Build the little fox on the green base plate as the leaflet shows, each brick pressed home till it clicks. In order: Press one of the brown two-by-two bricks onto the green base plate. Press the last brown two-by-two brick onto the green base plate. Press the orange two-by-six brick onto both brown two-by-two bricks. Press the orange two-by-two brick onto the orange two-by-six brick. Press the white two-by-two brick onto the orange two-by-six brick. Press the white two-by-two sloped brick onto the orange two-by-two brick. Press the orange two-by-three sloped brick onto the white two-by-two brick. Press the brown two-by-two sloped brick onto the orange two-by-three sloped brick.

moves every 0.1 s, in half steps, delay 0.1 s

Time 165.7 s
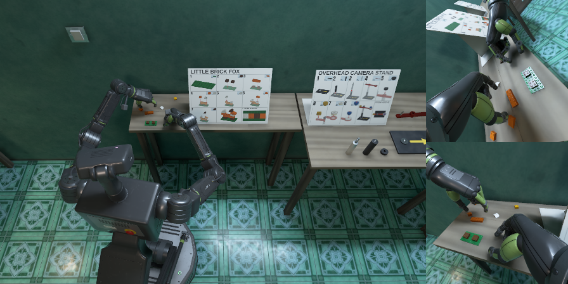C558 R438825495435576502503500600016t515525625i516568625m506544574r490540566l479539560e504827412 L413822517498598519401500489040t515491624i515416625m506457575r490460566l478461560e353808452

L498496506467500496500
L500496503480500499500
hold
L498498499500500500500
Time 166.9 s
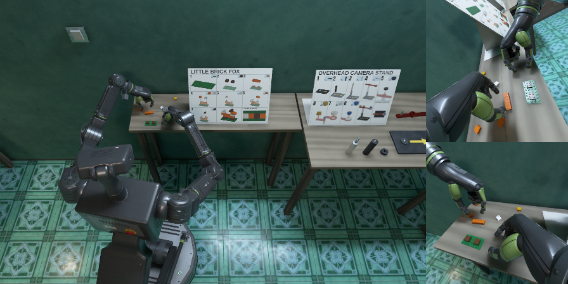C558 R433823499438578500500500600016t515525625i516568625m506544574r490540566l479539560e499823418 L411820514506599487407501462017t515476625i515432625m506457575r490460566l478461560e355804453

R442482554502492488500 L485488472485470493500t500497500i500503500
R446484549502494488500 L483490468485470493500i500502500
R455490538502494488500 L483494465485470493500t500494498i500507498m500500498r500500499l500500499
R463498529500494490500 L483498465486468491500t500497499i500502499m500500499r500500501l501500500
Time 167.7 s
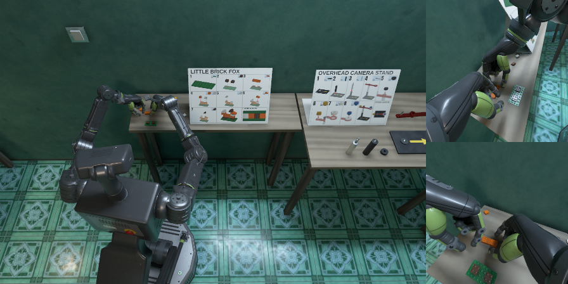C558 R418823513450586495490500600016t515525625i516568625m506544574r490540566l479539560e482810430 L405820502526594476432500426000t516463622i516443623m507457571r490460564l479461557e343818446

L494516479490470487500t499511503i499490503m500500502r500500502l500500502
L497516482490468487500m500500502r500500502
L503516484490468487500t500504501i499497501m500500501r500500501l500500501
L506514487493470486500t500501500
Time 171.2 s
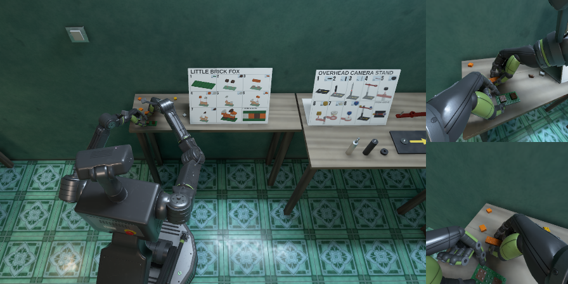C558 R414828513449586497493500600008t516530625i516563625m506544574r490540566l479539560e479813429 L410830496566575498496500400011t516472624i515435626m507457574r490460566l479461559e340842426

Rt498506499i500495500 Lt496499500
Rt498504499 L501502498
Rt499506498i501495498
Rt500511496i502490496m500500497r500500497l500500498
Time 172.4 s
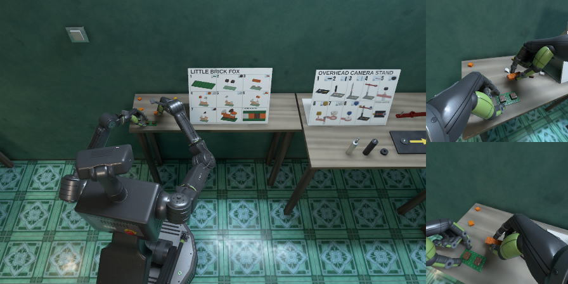C558 R431820506450586501498497600004t516533625i516559625m506544567r490540559l479539554e491815426 L410830496566575497496500400012t515472624i515434626m507457574r490460566l479461559e340842426

R503492440500504500500t502512496i502490496m500500497 Lt496499500
R468498460500504500500t502513496i502488496r499501498l500501499
R452504483500504500500t502511497i502490497m500501498r499501499l500501499 L498502499
R459510497500504500500t501509497i501491497r500501499l500501499
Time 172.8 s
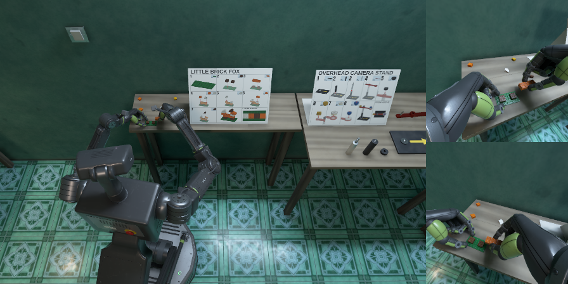C558 R429819496450586504502497600004t516533624i516559625m506544564r490541557l479541552e496820421 L410830496566575497496500400011t515471624i515435626m507457574r490460566l479461559e340842426

R474514500501504498500t500506498i500494498r500502499l500501499
R490508500m500500501r500502500
R498500499502502501500r500501501l500500501
hold
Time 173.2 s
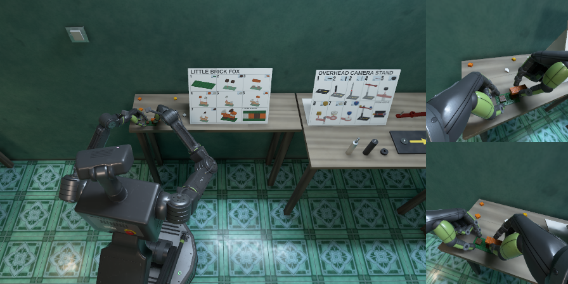C558 R425822496450587505504496600005t516533624i516559625m506545564r490543557l478542551e494821421 L410830496566575497496500400011t515472624i515435626m507457574r490460566l479461559e340842426

R501498498
R496498499
R478500498500498500500
R463502498500496500500
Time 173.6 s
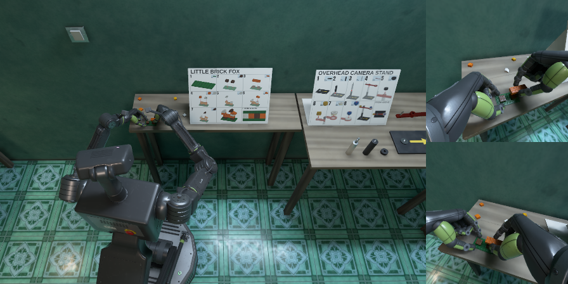C558 R425822496450586506505496600004t516533624i516560625m506545564r490543558l478541552e494821421 L410830496566575497496500400011t515471624i515435626m507457574r490460566l479461559e340842426

R464510496500496500500 Lt497500500
R477514496500496500500
R488512498
R496506499
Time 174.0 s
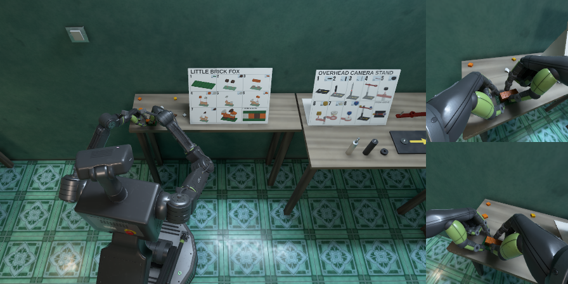C558 R418824496450586504501496600004t516533624i516560625m506545564r490543558l478541552e489822422 L410830496566575497496500400011t515472624i515435626m507457574r490460566l479461559e340842426

R501502498
R503502497
Rt501506499m500499501
R501502498i501493498
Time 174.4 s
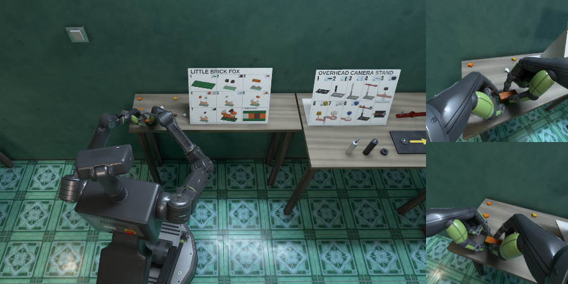C558 R418825496450586504501496600004t517533624i516560625m506545564r490543558l478541552e489822422 L410830496566575497496500400011t515471624i515435626m507457574r490460566l479461559e340842426

Rt501508498i501491497
Rt501509498i502490497m500501499r500500499l501500499
Rt501511497i502489497m500501498
Rt501512496i502487496r499500498
Rt501513496i502486495
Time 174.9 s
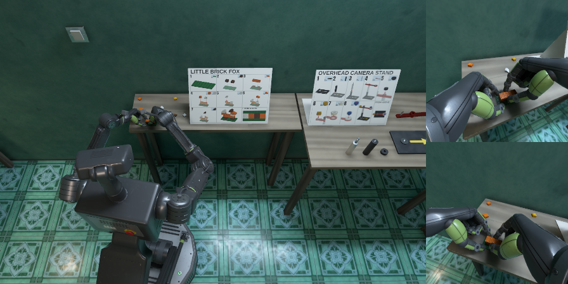C558 R418825496450586504501496600004t517534624i516559625m507545563r490542556l479541551e490823422 L410830496566575497496500400011t515471624i515435626m507457574r490460566l479461559e340842426

R497502497l500501499 Lt497501501
R497500495
R501500496r500501500
R507502498 Lt497501500
R504502498t500512497i502488496
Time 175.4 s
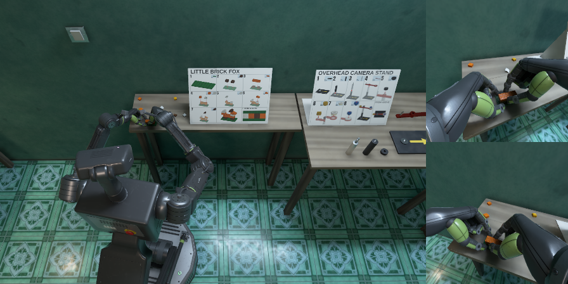C558 R418825496450586504501496600004t518534624i516559625m507545563r490543556l478542551e489823422 L410830496566575497496500400011t515471625i515435626m507457574r490460566l479461559e340842426

R496500499t499513496i502487495 Lt496501499
R500500500
R506502499
R503502500
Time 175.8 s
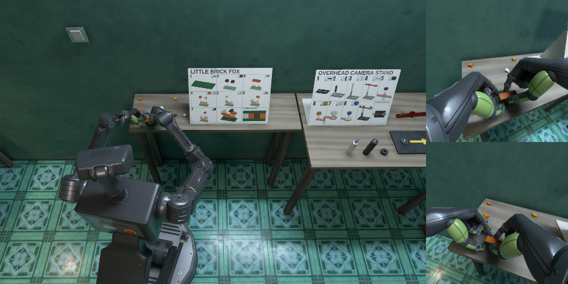C558 R418825496450586504501496600004t517533624i516559625m507545563r490543556l478542551e489823422 L410830496566575497496500400011t515472625i515435626m507457574r490460566l479461559e340842426

R496500499
R500500500
R506500499
R503500500
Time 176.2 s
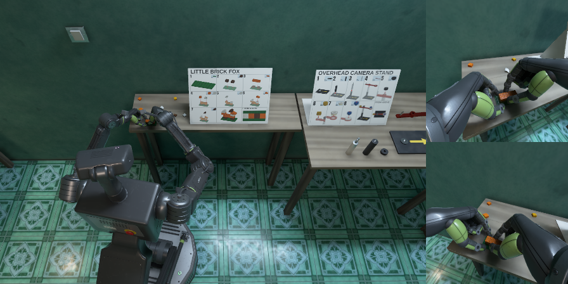C558 R418825496450586504501496600004t517533624i516559625m507545563r490543556l478542551e489823422 L410830496566575497496500400011t515472624i515435626m507457574r490460566l479461559e340842426

R496500499 Li499500500
R499500502
R504500501 Lt497501500
R506500499
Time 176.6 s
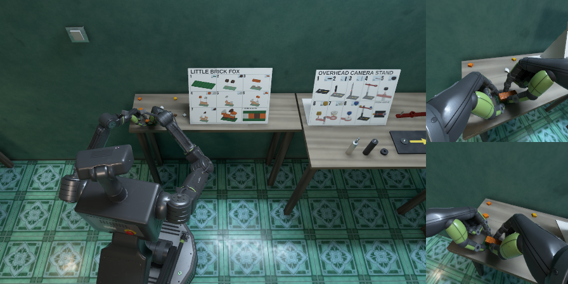C558 R418825496450586504501496600004t517533625i516559625m507545563r490543556l478542551e489823422 L410830496566575498496500400011t515472624i515435626m507457574r490460566l479461559e340842426

hold
R504500498 Li500500499
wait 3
Rt500511497i502490497 Lt499497499i500502500
R500498500t500504499i501497499 Lt500491498i501507499m500500498r500500498l500500498
R500496500498502493500t500499500i500501500 Lt501486496i502512497m500500497r500500497
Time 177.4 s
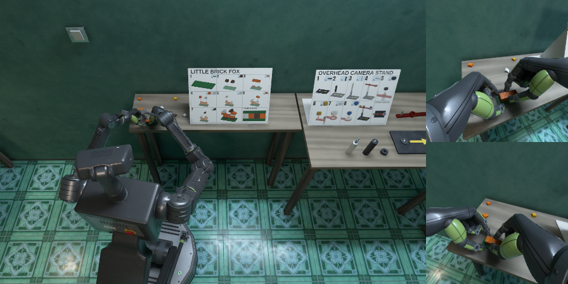C558 R418825496450586504501496600004t517533625i516559625m507545563r490543556l478542551e490823422 L410830496566575497496500400010t515471624i515435625m507457574r490460566l479461559e340842426

R498494499497502485500t500497500i499503500 Lt501488497m500500497l501500497
R498490499498500480500t500497500i499503500 Lt500494498i501507498m500500497r500500497
R498486499498500480500 L500502497t500497499i501504499m500500497r500500497l501499498
R498480499497500482500t499498500m500500502r500499502l500499501 Lt499499499i500502499m500500497r500500497l500500498
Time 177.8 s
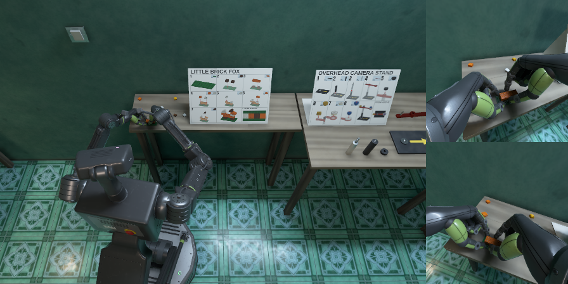C558 R418824496459591503502498600009t517530625i515562625m507545563r490543556l478542551e488819424 L410830496566575498496500400006t516467623i516437625m507457570r490460562l479461556e340842426

R500480500497500482500i500502500m500500504r500498505l501497503 Lt499500500i500501499m500500497l500500498
R500484500499500489500t498500500m500499504r500499504l500498504 L501502498t499501501i499500500r500499499l500499499
Rm500499507r500497504l501498506 Lt499499500i500502500m499500500l500499500
Rr500498504 Lt499494499i501507499m500499500l500499499
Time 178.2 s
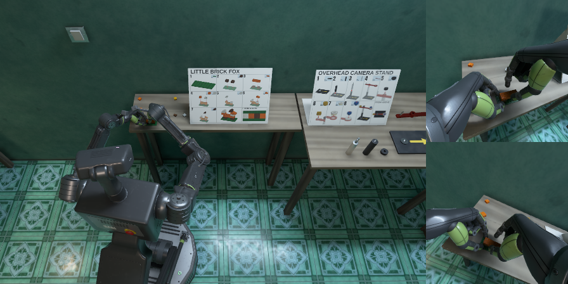C558 R418821496469595501502499600010t516529625i515564625m507544568r490541561l478539555e485813428 L410830496566575498496500400007t517468624i516436625m507457567r490459560l479460554e340842426

R501498498500500500500m500501504l501500504 Lt499495499i501506499m500499498r499499498l500499498
Rt500506500i500496501m500500504r500501504l500500503 Lt499498499i500503499
R503498497 Lt499499500i500501500m499500500r500499499l501500500
Rt499506500i500495500 Lt498500500m500500502r500500501l500501502
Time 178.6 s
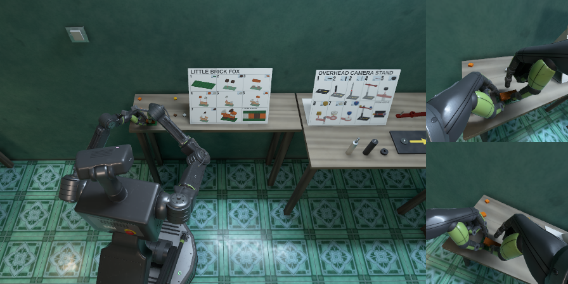C558 R418821496469595501502499600007t515532625i515563626m507544573r490540565l479539559e485813428 L410830496566575498496500400006t517468624i516437625m507456565r490459558l478459553e340842426

Rt500506500i501493500 Li499500500m500501503r500500503
R501498498500498500500t500505500i501493500 Lt498502500m500501504r500501503l500501503
Rt500506500i501493500 Lr500501503
R501502498500500500500i501494499 Lm500500503l501501502
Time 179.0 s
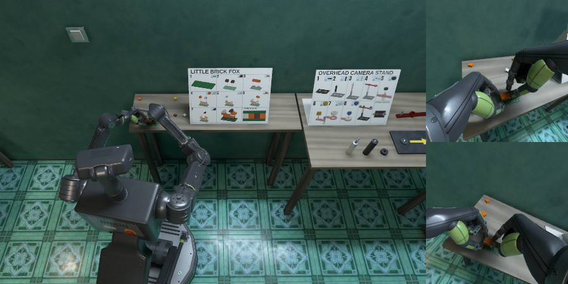C558 R419821496469595501501500600000t515538625i516555626m507543574r490541566l478539560e485813428 L410830496566575498496501400007t516469624i515437625m506457569r490459561l478460555e340842426

R503506497t500509497i501490497m500500499r500500499l501500499 Li500499500r500500502
R501512496t501518492i503481492m500500497r500500497l501500497 Lt499501500m500499502l501500501
R502512494t502520491i504480491 Ll500500501
R503518497t501514495i502486495m500500497r500500497l501500497 Lt499499500i500502500m500500501
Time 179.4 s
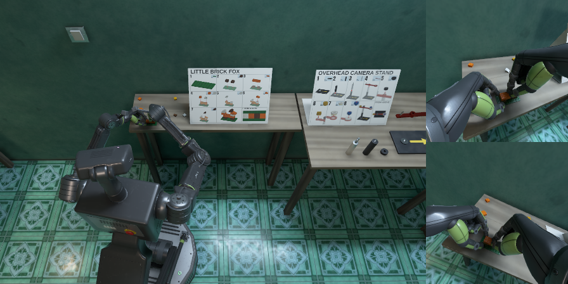C558 R419822496469595501501499600000t515541624i518551626m507544573r490540564l479539558e485814427 L410830496566575498496501400008t516469624i516436625m506456571r490459563l479461557e340842426

R503522497t501514495i502485494m500500497r500500497l501500497 L501504498t499494499i500505499m500500499r500500499l500500499
R505528494t502516494i503484493m500500497 Lt499495499i500506499m500500497r500500497l501500498
R502530494i502484493m500500497r500501497l500501498 Lt499496499i500505499
R499532494t500515495i499487495m500500497 Lt499498500i500503499m500500497r500499497l500499498
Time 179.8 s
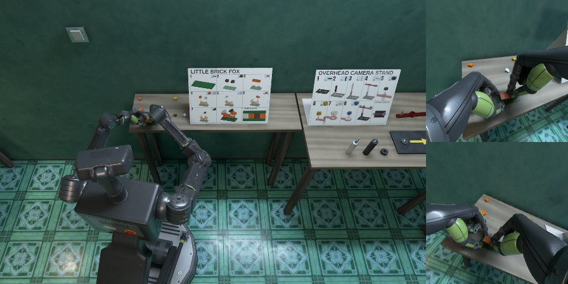C558 R419823496468595503501498600000t516541624i519550625m507544569r490540561l479539555e486815427 L410830496566575498496501400006t517467623i515436625m507456570r490459562l479461556e340842426

Rt500511496i500491496m500500499 Lt499499500i500502499r500499499
Rt501513496i502489496r500501500 Lt499500500i500501500m499500500
Rt501514495i502487495 Li500501500m500500502r500500502l500500501
Rt502514495 Lt499501500i500501500m500500503l501501502
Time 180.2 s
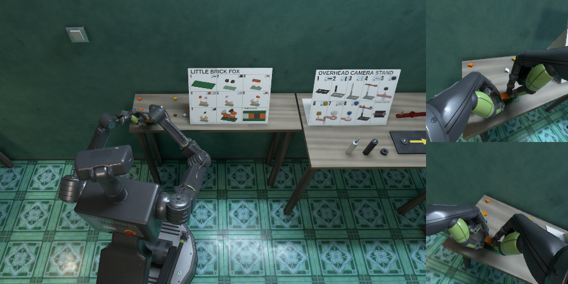C558 R418823496468595503501497600000t515541624i517551626m507544567r490541560l479540554e486815427 L410830496566575498496501400006t517467624i515436625m506456568r490459560l478460555e340842426

R504530495i502486494 Lt499503501i500501500l500500502
R504514495t500507497i500493497m500500502r500499502l500500501 L501498498t499504501i500499500m500500502r500500502l500500502
R504498495t500494500i498509501m500500505r500498503l500500502 L500490500t499505500i500498500m500500502r500501503l500500502
R504488495t500484500i498515500m499500506r500498504l501498503 L497482500t499505500i500496500m500500502r500501503
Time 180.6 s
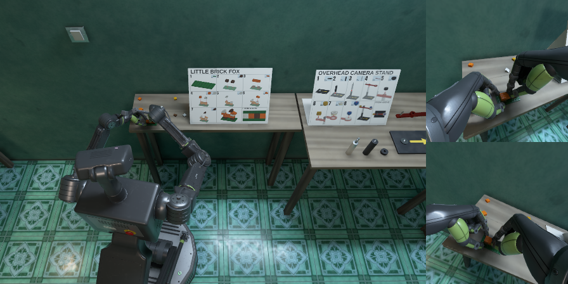C558 R419823495469595502501498600000t515542624i517552626m507543568r490541561l479540555e486815427 L410830496566575498496500400010t516470624i516435625m506456571r490459563l478460557e340842426

R503480497500500500500i498517500l501498503 L493474499499498502500i499497500m500500502l500500501
R505476497511500509500t500489500i499511499m500500502r500500502 L486462504499486504500m500500502r500500501l500500501
R511476499520502519500m500500501r500500502 L482452516501472506500
R524486502525502523500i500501500l500501501 L481444536501466508500
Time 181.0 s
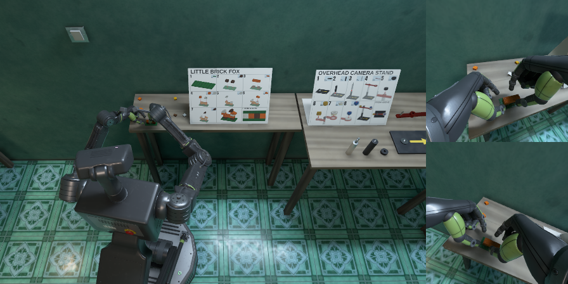C558 R420819495465594506502494600014t515527624i515568625m506544574r490540564l479538558e487814427 L407824498565576502503500400015t515474624i515432625m507457573r490460565l478460559e340840429

R533494507525500523500r500501501 L480440556498464509500l501501501
R533498507525500523500 L474448572498464509500
R528500507526498522500l500500501 L475466578499466507500
R517504504526498522500l500500501 L473490579499466507500
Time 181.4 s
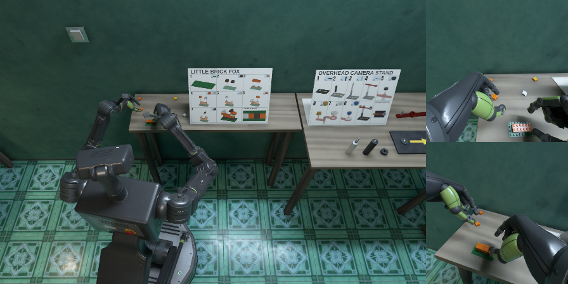C558 R426818498448582524504474597016t515525624i515568625m506544574r491540566l479539559e496826417 L401813514557580518532499405015t515474624i515432625m507457574r490460566l479461560e346829440

R509510502526496522500 L475510580496464507500
R500512500526494522500 L478528573496464507500
R498508499524496518500 L484538560498464506500
R500504497517498511500 L490540546498464506500
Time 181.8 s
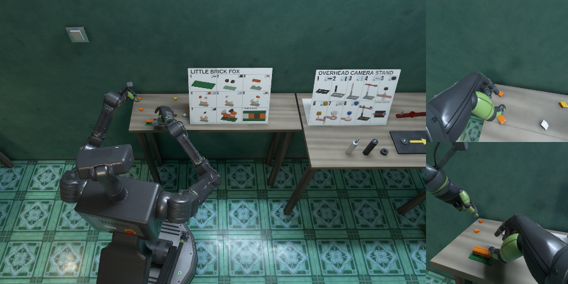C558 R426819499437569535506459591016t515525624i515568625m506544574r491540566l479539560e498833410 L396817528547584528552499415015t515474624i515432625m507457574r490460566l479461560e350824444

L495534535496464507500
L501528521495464506500
L504518511496466505500
L503510503497480503500
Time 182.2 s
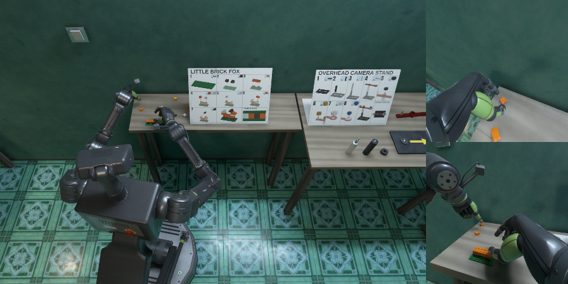C558 R426819499435565538507455589016t515525624i515568625m506544574r491540566l479539560e499837407 L395824535535586536573499431015t515474624i515432625m507457574r490460566l479461560e358822446

hold
L498498499500498500500
hold
hold
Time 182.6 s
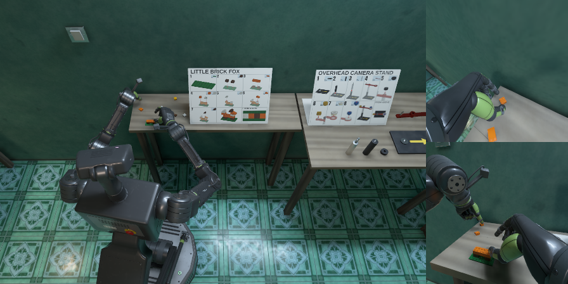C558 R426819499435566538507455589016t515525624i515568625m506544574r491540566l479539560e499837407 L395825536532587538577499436015t515474624i515432625m507457574r490460566l479461560e361821447

R498498499 L501500498
R492498501503498503500 L503508505502502501500
R486498501505498504500 L504518511502504501500
R489502501 L507524514502504501500
R496502499 L509524510
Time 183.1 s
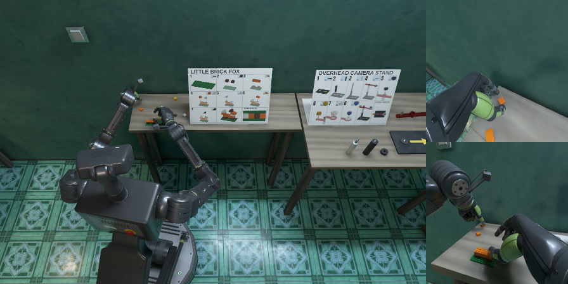C558 R425819500434564539507454588016t515525624i515568625m506544574r491540566l479539560e498837407 L395827537532587538576500435015t515474624i515432625m507457574r490460566l479461560e361822446

R500502497 L506514505
R500502497 L503508500
R500502500 Lt499501500
R500504500 L501506498
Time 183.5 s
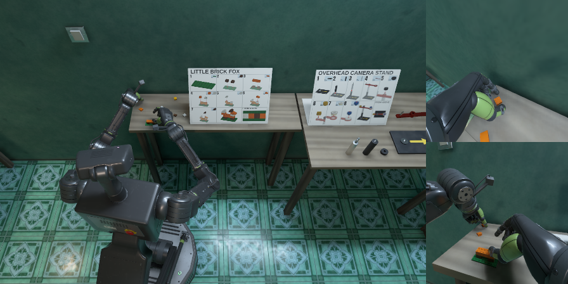C558 R424820499433564539507453588015t515526624i515568625m506544574r491540566l479539560e497838407 L396830539532587538576500435015t516474624i515432625m507457574r490460566l479461560e362822446

R500504500
Rt499498501
Rt498498501
hold
Rt497497500 Lt498501501
Lt498502501
Lt499497500i501505500
R501504498t496496500 Lt499495500i500505500
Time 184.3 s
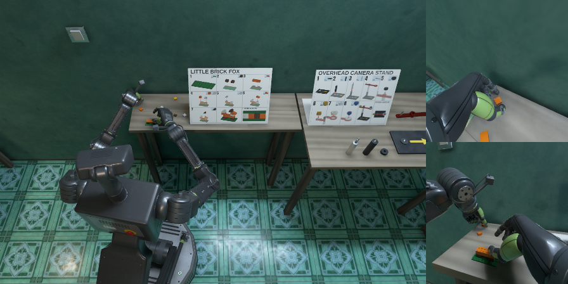C558 R424820500433563539507453588014t517527624i515568625m506544574r491540566l479539560e497838407 L396830539532587538576500435015t515474624i515432625m507457574r490460566l479461560e362822446

Li500505500
Lt499495500i500505500
R500502500t495495501 Lt499495500i500505500
Rt495494501 Lt499494500i501505500
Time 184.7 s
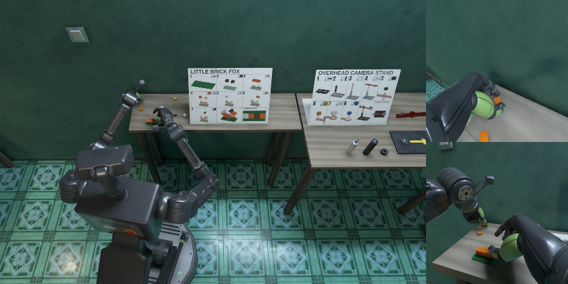C558 R424820499433563539507453588014t517527624i515568625m506544574r491540566l479539560e497838406 L397830539533587538575500434009t516471625i515437625m507457574r490460566l479461560e362822446

Rt495494501 Lt499494499i501505500
Lt499497499i500502500
Rt495494501 Lt499492497i501507497m500500499r500500499l500500499
Lt500487496i502512496m500500497r500500497l500500497
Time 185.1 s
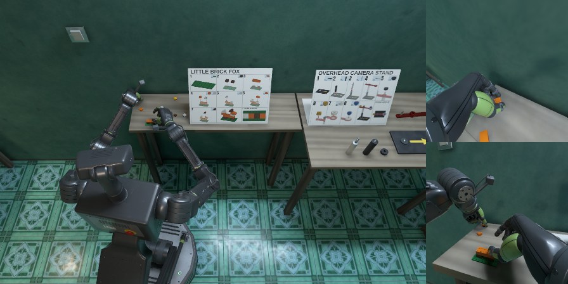C558 R424820500433563539507453588015t516526624i515568625m506544574r491540566l479539560e497838406 L397830539533587538576500434005t516469625i516441626m507457574r490460566l479461560e362822446

L498502499500502500500t500483495i502514495
Rt495494500 L498486496502514501500t500484495i502512495m500500497r500500497l501500497
Rt494493500 L499468489500528503500t500484495i502513495m500500497r500500497l501499497
R501504498 L508456465502536501500t501487496i502511496m500500497
